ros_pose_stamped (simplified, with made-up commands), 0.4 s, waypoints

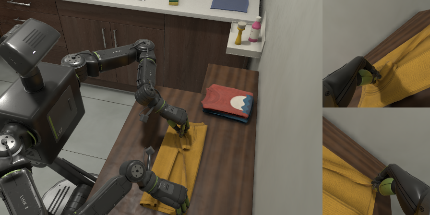R 570 -147 33, 26 0 -97, 97 0 26, 0, tips 15 42 124, 21 52 126, 4 50 127, -13 47 122, -28 49 109. L 506 154 38, 25 1 -97, -97 0 -25, 0, tips 13 -51 123, 21 -47 125, 3 -49 126, -13 -47 122, -27 -48 109. Base. Camera 624 -614 933, -18 70 -70, 97 26 1
right_pose: {position: {x: 0.5704, y: -0.1474, z: 0.0332}, orientation: {x: 0.699, y: 0.703, z: 0.093, w: 0.093}}
right_gripper: {position: 0.0000}
right_thumb: {thumb_x: 0.0150, thumb_y: 0.0423, thumb_z: 0.1243}
right_index: {index_x: 0.0215, index_y: 0.0522, index_z: 0.1262}
right_middle: {middle_x: 0.0039, middle_y: 0.0497, middle_z: 0.1266}
right_ring: {ring_x: -0.0127, ring_y: 0.0470, ring_z: 0.1217}
right_little: {little_x: -0.0278, little_y: 0.0489, little_z: 0.1093}
left_pose: {position: {x: 0.5059, y: 0.1536, z: 0.0378}, orientation: {x: -0.701, y: 0.702, z: -0.086, w: 0.091}}
left_gripper: {position: 0.0000}
left_thumb: {thumb_x: 0.0129, thumb_y: -0.0509, thumb_z: 0.1230}
left_index: {index_x: 0.0214, index_y: -0.0472, index_z: 0.1246}
left_middle: {middle_x: 0.0028, middle_y: -0.0494, middle_z: 0.1263}
left_ring: {ring_x: -0.0128, ring_y: -0.0475, ring_z: 0.1219}
left_little: {little_x: -0.0271, little_y: -0.0485, little_z: 0.1094}
base: {forward: 0.0000, left: 0.0000, turn_left: 0.000}

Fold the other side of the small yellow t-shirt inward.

right_pose: {position: {x: 0.5705, y: -0.1477, z: 0.0334}, orientation: {x: 0.700, y: 0.703, z: 0.087, w: 0.085}}
right_gripper: {position: 0.0040}
right_thumb: {thumb_x: 0.0151, thumb_y: 0.0293, thumb_z: 0.1243}
right_index: {index_x: 0.0206, index_y: 0.0662, index_z: 0.1262}
right_middle: {middle_x: 0.0034, middle_y: 0.0680, middle_z: 0.1256}
right_ring: {ring_x: -0.0137, ring_y: 0.0693, ring_z: 0.1226}
right_little: {little_x: -0.0288, little_y: 0.0702, little_z: 0.1103}
left_pose: {position: {x: 0.5059, y: 0.1535, z: 0.0377}, orientation: {x: -0.702, y: 0.703, z: -0.082, w: 0.083}}
left_gripper: {position: 0.0178}
left_thumb: {thumb_x: 0.0152, thumb_y: -0.0211, thumb_z: 0.1260}
left_index: {index_x: 0.0236, index_y: -0.0754, index_z: 0.1267}
left_middle: {middle_x: 0.0022, middle_y: -0.0808, middle_z: 0.1283}
left_ring: {ring_x: -0.0148, ring_y: -0.0810, ring_z: 0.1231}
left_little: {little_x: -0.0295, little_y: -0.0792, little_z: 0.1116}
base: {forward: -0.0005, left: -0.0001, turn_left: 0.000}
